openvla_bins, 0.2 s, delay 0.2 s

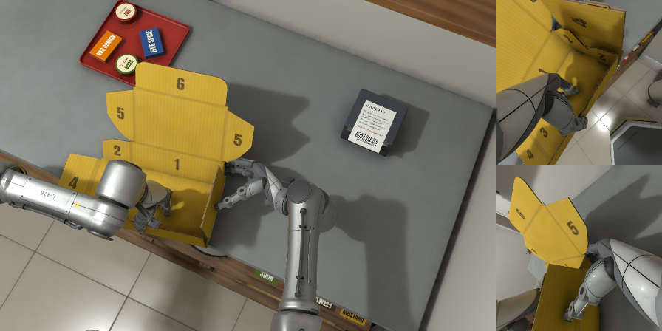R -62 40 1243, -98 15 15, 1 -67 75, 104, tips 9 -11 132, 26 131 126, 6 135 131, -14 131 125. L -224 131 1243, -30 69 66, -52 47 -72, 67, tips 16 -35 133, 25 -113 135, 6 -122 132, -11 -113 131. Base. Camera 1253, -1 -37 -93

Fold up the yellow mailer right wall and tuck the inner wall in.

128 129 128 128 128 128 255 128 130 128 128 128 128 128 128 128 128 128 128 128 128 128 128 128 128 165 128 128 128 128 128 128 128 128 128 128 128 128 128 128 128
